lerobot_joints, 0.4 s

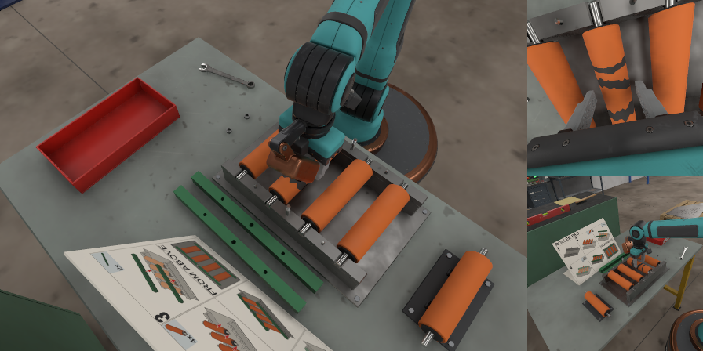R joints -27 -7 110 0 77 14, 523 237 81, 0 0 -100, -22 98 0, 62. Camera 784 497 650, -27 -43 -86, -83 55 -2
{"j1.pos": -27.1, "j2.pos": -7.1, "j3.pos": 109.6, "j4.pos": 0.1, "j5.pos": 77.3, "j6.pos": 14.3, "grip.pos": 56}

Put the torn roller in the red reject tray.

{"j1.pos": -27.1, "j2.pos": -6.7, "j3.pos": 112.2, "j4.pos": 0.1, "j5.pos": 74.2, "j6.pos": 14.3, "grip.pos": 56}
